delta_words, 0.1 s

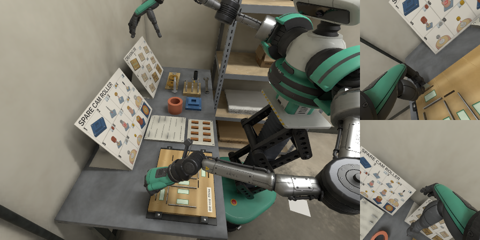R -141 224 785, 3 100 -1, -100 3 1, 96, tips 15 -12 123, 21 106 124, 4 106 125, -13 107 122, -28 104 102. L -68 594 275, -10 99 -8, 99 9 -10, 0, tips 15 -40 124, 23 -52 125, 7 -52 125, -10 -43 56, -22 -42 51. Base. Camera 657, 2 68 73, 100 -3 0

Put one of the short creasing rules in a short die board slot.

R right 0 L down 9 tipaway 0t502485494i499508497m499507497r500500500l501500501 B500500500
